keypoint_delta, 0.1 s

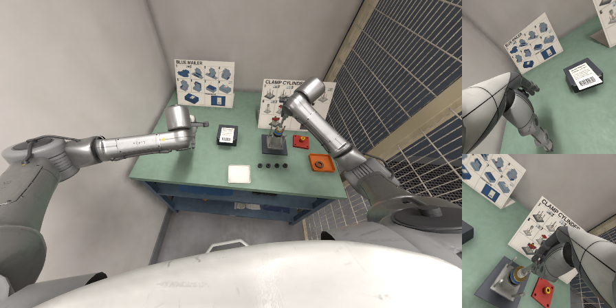R 270 520 604, 0 100 0, 9 0 100, 2, tips 17 40 134, 25 59 136, 7 57 135, -11 47 60. L -173 546 493, 0 100 0, 16 0 -99, 104, tips 9 10 133, 25 -112 135, 6 -113 135, -11 -113 131. Base. Camera 755, 0 82 58, 100 0 0

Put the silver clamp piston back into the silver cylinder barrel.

R502505499500501505499501496t497513496i499492497m500495498r500500500 L500500500500500500500500500
